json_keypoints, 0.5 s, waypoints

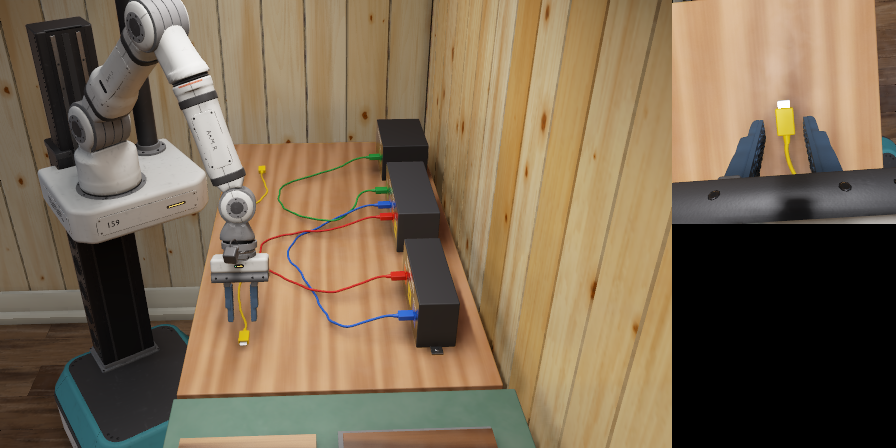R 593 66 60, 29 -18 -94, -54 -84 0, 35. Base. Camera 1619 -412 935, -71 49 -51, 57 82 0
{"arm": {"points": [559.1, 87.5, 173.2, 607.9, 88.8, 60.3, 578.6, 42.7, 60.2]}, "base": [0.0, 0.0, 0.000]}

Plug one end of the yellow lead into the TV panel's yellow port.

{"arm": {"points": [560.4, 86.6, 130.9, 608.2, 88.5, 17.5, 579.3, 42.1, 17.7]}, "base": [0.1, 0.0, 0.000]}
